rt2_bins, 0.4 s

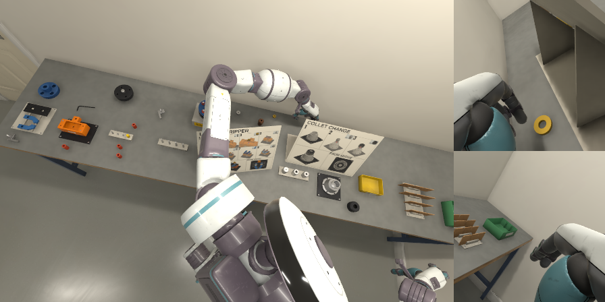R 567 -517 246, 30 -17 -94, 81 -48 35, 119, tips 21 -14 152, 30 130 154, 6 130 155. L 800 295 105, 0 0 -100, -71 70 0, 33, tips 23 -21 138, 24 -95 140, 9 -55 93. Base. Camera -42 166 1169, 30 21 -93, 78 -62 11

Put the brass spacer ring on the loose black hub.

0 128 128 128 128 128 128 0 128 128 128 128 128 128 128 128 128 141 114 81 128 128 128 184 128 128 128 128 128 128 128 128 128 128 128 128
